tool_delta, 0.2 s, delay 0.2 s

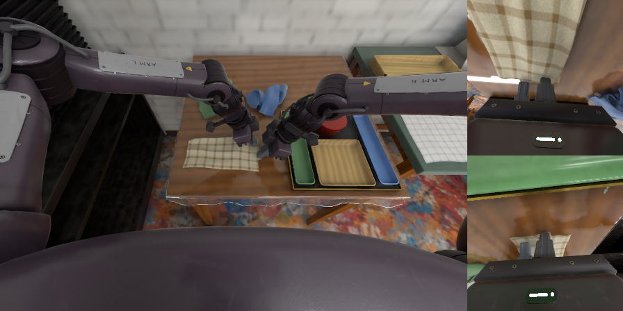R 90 532 310, -42 91 1, -1 0 -100, 0. L 69 530 355, 42 91 0, 1 0 100, 0. Base. Head 0 60. Camera 1249, 0 87 50, 100 0 0

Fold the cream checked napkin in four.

R499501504 L500500500
